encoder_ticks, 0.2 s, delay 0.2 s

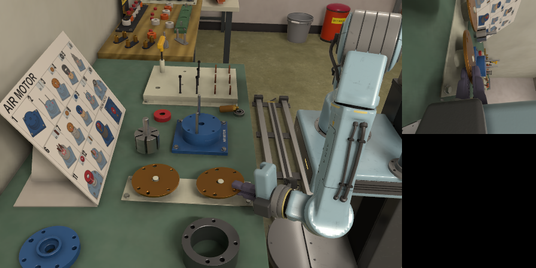R joints -67 52 3 110 -109 101 42, 392 354 17, 84 -50 -21, 18 -11 98, 6. Torso joints 483. Base. Camera 447 932 574, 4 -81 -58, -100 -7 2
1281,2640,2079,3297,809,3193,2520,6,483,0,0,2048

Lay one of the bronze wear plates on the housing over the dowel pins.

1289,2571,2078,3328,813,3187,2481,0,482,0,0,2048
